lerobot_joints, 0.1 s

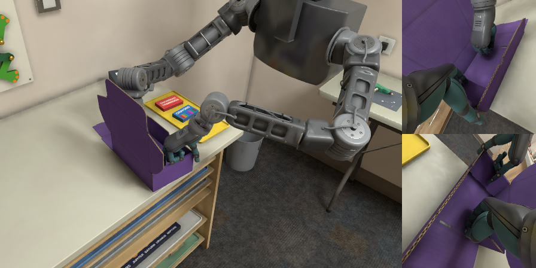R joints 48 18 -35 75 49 -86 -58, 641 -150 835, 19 -31 -93, 15 95 -29, 0, tips 17 39 122, 20 51 121, 4 51 121, -13 56 122. L joints 67 29 -71 91 56 -68 26, 599 43 872, -7 5 -100, -84 54 8, 62, tips 17 8 123, 15 -95 126, 7 -43 73, -10 -39 65. Torso joints 281. Base. Camera 1106 613 1577, -57 -55 -61, -73 67 8
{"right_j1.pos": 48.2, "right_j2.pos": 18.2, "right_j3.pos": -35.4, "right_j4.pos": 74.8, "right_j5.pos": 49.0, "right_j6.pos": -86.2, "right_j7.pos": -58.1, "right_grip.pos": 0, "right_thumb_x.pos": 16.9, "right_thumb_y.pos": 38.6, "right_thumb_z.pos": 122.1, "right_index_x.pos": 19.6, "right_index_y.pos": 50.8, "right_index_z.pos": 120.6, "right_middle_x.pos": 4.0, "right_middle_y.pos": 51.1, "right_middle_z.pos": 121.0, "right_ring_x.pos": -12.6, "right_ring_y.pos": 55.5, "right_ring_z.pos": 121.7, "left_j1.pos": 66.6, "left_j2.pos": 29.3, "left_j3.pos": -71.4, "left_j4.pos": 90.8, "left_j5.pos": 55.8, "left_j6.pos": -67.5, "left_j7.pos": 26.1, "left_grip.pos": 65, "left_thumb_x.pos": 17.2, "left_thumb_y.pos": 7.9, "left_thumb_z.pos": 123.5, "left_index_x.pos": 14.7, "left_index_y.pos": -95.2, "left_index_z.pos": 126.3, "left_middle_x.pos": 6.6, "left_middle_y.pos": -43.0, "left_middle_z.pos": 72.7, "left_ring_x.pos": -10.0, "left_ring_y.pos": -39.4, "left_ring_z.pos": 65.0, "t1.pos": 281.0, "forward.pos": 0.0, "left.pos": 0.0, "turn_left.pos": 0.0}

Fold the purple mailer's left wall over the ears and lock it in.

{"right_j1.pos": 47.3, "right_j2.pos": 18.2, "right_j3.pos": -35.7, "right_j4.pos": 74.5, "right_j5.pos": 48.9, "right_j6.pos": -85.6, "right_j7.pos": -58.4, "right_grip.pos": 0, "right_thumb_x.pos": 19.4, "right_thumb_y.pos": 66.6, "right_thumb_z.pos": 108.2, "right_index_x.pos": 19.8, "right_index_y.pos": 43.1, "right_index_z.pos": 117.7, "right_middle_x.pos": 4.0, "right_middle_y.pos": 51.6, "right_middle_z.pos": 120.8, "right_ring_x.pos": -12.6, "right_ring_y.pos": 55.5, "right_ring_z.pos": 121.7, "left_j1.pos": 66.2, "left_j2.pos": 30.2, "left_j3.pos": -70.5, "left_j4.pos": 87.9, "left_j5.pos": 62.9, "left_j6.pos": -64.7, "left_j7.pos": 12.5, "left_grip.pos": 55, "left_thumb_x.pos": 14.3, "left_thumb_y.pos": 1.1, "left_thumb_z.pos": 126.0, "left_index_x.pos": 14.7, "left_index_y.pos": -91.3, "left_index_z.pos": 127.4, "left_middle_x.pos": 6.4, "left_middle_y.pos": -43.3, "left_middle_z.pos": 73.3, "left_ring_x.pos": -10.0, "left_ring_y.pos": -40.1, "left_ring_z.pos": 66.2, "t1.pos": 279.6, "forward.pos": 0.0, "left.pos": 0.0, "turn_left.pos": 0.0}
